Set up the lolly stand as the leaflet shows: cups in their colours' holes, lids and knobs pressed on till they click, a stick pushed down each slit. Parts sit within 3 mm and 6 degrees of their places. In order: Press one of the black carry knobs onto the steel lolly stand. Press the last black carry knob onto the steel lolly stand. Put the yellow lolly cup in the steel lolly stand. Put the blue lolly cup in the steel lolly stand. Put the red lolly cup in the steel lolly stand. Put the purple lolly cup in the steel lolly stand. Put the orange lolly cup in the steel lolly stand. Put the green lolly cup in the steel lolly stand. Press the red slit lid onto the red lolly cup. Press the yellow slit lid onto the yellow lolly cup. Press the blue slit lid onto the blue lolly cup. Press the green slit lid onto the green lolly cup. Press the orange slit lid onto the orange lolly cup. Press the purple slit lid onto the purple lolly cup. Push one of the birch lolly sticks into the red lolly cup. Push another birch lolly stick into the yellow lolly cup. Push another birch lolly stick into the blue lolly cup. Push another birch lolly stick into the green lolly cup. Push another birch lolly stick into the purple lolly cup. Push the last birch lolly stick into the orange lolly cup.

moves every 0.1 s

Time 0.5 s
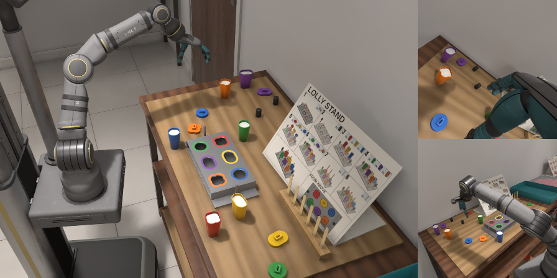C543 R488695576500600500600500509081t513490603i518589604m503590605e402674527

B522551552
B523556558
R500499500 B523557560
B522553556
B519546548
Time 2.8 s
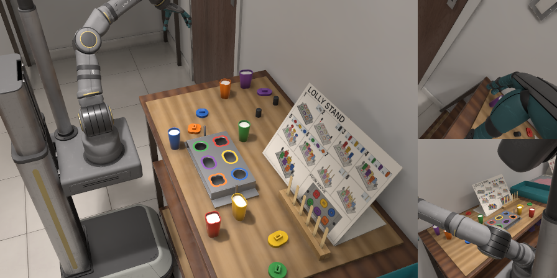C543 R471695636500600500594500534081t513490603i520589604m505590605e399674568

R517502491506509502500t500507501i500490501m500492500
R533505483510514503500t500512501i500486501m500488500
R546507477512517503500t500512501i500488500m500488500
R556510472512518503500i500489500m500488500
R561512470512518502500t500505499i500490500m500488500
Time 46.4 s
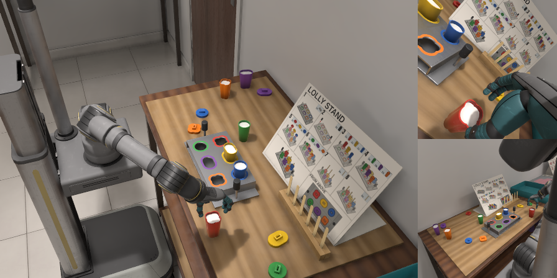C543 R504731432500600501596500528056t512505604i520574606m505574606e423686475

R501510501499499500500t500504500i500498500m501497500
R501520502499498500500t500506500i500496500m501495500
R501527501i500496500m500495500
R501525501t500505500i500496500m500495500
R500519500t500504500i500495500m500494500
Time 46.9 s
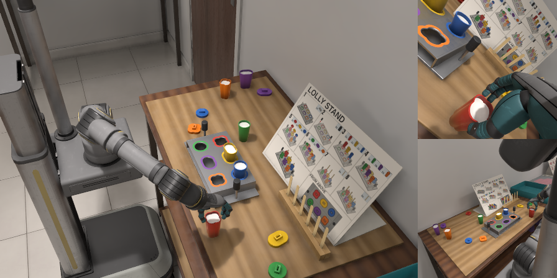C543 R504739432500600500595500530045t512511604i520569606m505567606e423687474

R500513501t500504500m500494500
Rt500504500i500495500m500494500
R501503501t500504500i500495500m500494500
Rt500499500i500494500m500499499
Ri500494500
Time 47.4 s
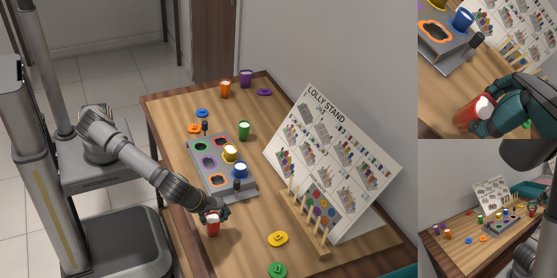C543 R504741432500600500595500530037t512512605i520562606m506562606e422688473

Rt501506499i500498499m500496498
R500499500t501514498i499497499m500493499
R500493500t502518497i499495499m500492499
R499485502i499494499m499492498
R496477509t501516497i499492498m499491497
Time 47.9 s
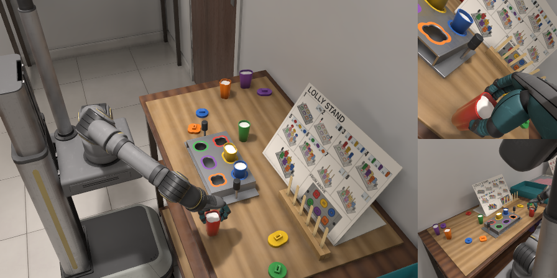C543 R504739432500600500595500530034t513515604i520562605m505561606e422688474

R491474518
R485473532
R482475545500499500500e470463527
R483477557e470461535
R486481563e474463540
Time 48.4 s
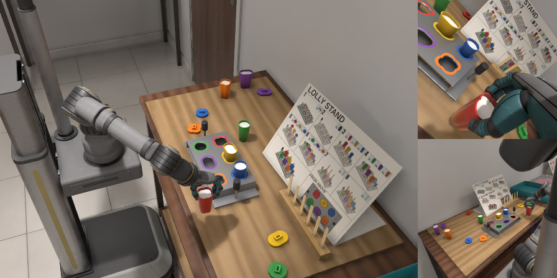C543 R498728448501600500595499531034t513515604i519562605m505560605e413675482

R490485566
R495488567
R499491568
R504492568501499501500t499516497i500493499
R507494568
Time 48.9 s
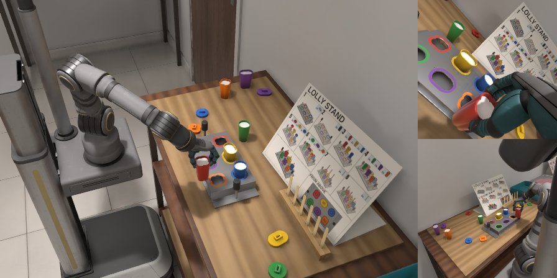C543 R497724475500600500595500531034t513515604i520562605m505560605e408662503

R511496568
R514498567e523492576
R518500566e524499574
R521501565500499500500e517503560
R523502563e510505542
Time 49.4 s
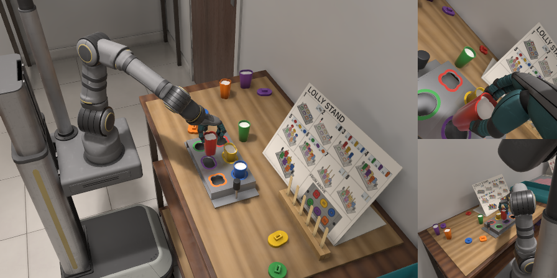C543 R503723499500600500595500531034t512515604i520562605m505561605e416659531

R523504559e506504527
R523507552e506504518
R519510540501499500500e507504511
R515511527e507503506
R509508514
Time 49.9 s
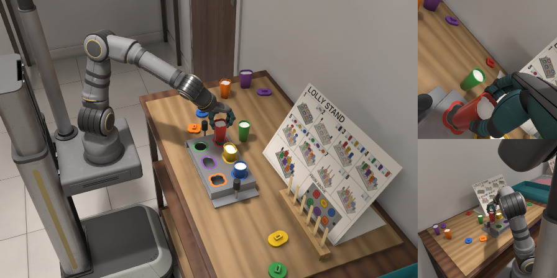C543 R512727520500600500595500533034t512515604i520562605m505561605e419661539

R504504506
hold
hold
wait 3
R501500499
R501500498
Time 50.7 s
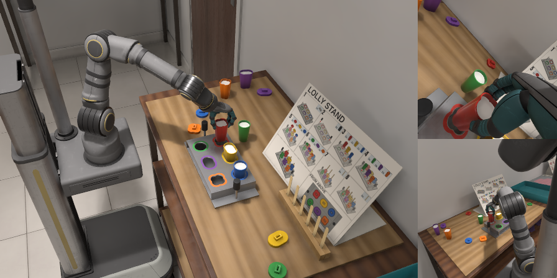C543 R513727521500600500594500533034t512515604i520562605m505561605e420661539

hold
hold
hold
R500504501498498499500t502516497
R499510502497497498500
R499516502
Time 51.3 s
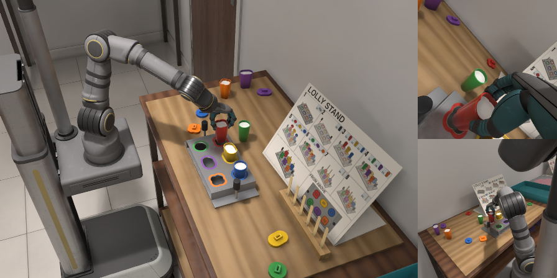C543 R513729521501600499594500534034t513515604i520562605m505560605e420661539

R500519501
R501521500
R501521500
R500517500
R500513499
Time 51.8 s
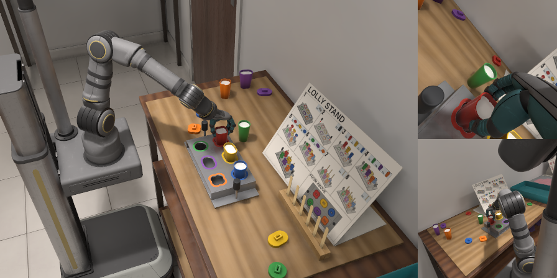C543 R513737521502600498594499535034t513515604i520562605m505560605e422661539

hold
hold
R501501500
hold
hold
Rt500516497m500491497
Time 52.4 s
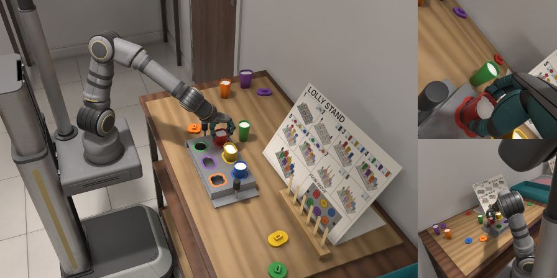C543 R513739521502600498594499535034t513515604i520562605m505560605e423662539

hold
Rt500512498i499495499m500493498
Rt500504500i500498500m500498500
Rt500499500i500501500m500501500
Rt500499500i500501500m500501500
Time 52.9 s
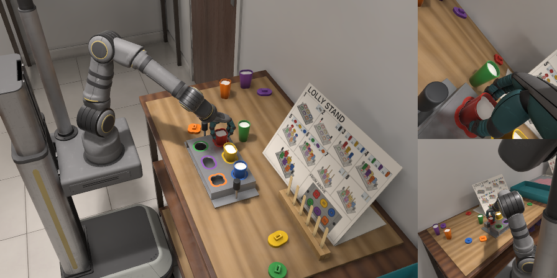C543 R513739521502600498594499535037t512513605i520563605m505562605e423662539

Rt500499500i500502500m500502500
Rt500498500i500502500m500502500
Rt500495500i500506500m500507500
Rt500490500i500511500m500512500
Rt500487500i500514500m500515500
Rt500491500
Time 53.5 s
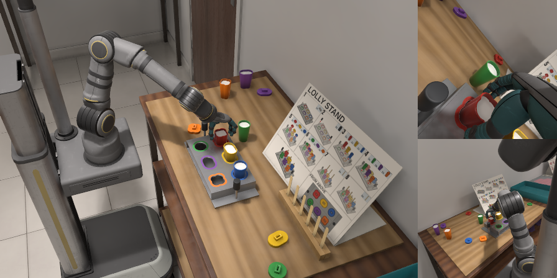C543 R513739521502600498594499535063t512501605i520577606m505576606e423662539

hold
hold
R500498500
R500487500
R501476501
R504470510502501501500
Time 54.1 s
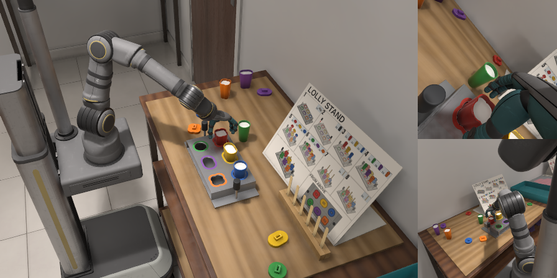C543 R513735521502600498594499535068t512499605i520579605m505580606e421661538

R507472522503503501500
R512478539504504502500
R515484552505505502500
R518490561505505502500
R519494564505505502500
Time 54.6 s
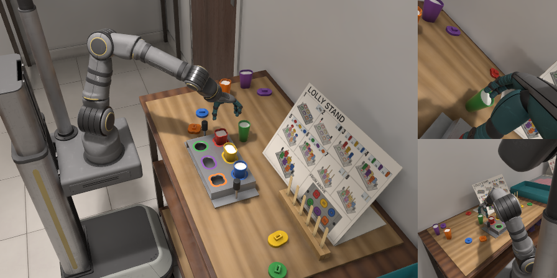C543 R518726536500600503595500530068t512499605i520579605m505580606e420663546

R519497566505505501500
R519499566505505501500
R519500566505504501500
R519500565505504501500
R519501565505504501500
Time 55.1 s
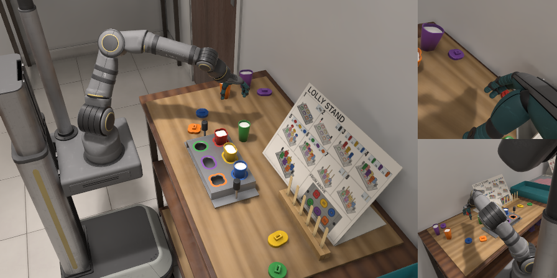C543 R526726564498600509597500524068t512499605i520579605m505580606e425670559

R519502564505504501500
R518503565505504501500
R518504565506504501500
R519504565506505501500
R519505564506505500500
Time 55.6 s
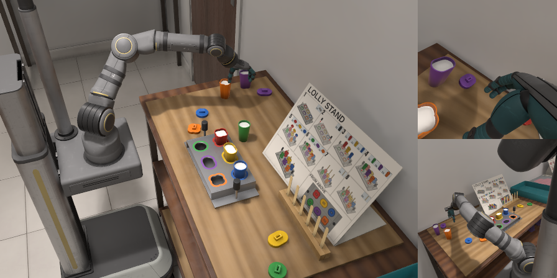C543 R533727588497599515598500519068t512499605i520579605m505580606e432682569

R519506564506505500500
R519507563506505500500
R516508555506505500500
R514509545506505500500
R508507528
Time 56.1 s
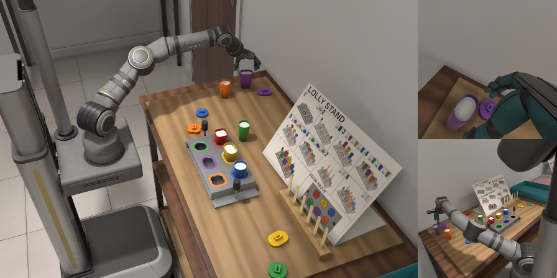C543 R541730615497597524599500510068t512499605i520579605m505580606e444696572

hold
hold
R501499500
hold
hold
hold
